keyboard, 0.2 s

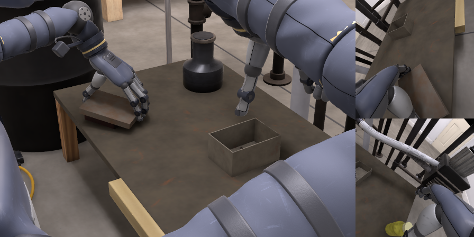R 129 375 711, 0 100 0, 88 0 47, 96, tips 15 -12 123, 21 106 124, 4 106 125, -13 107 122, -28 104 102. L -160 651 1188, -12 99 8, -93 -14 35, 96, tips 16 21 118, 21 -116 118, 4 -115 120, -13 -115 117, -28 -107 100. Camera 683, -1 50 87, 100 2 0

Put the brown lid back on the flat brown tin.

L> r8 w1 k1 l1
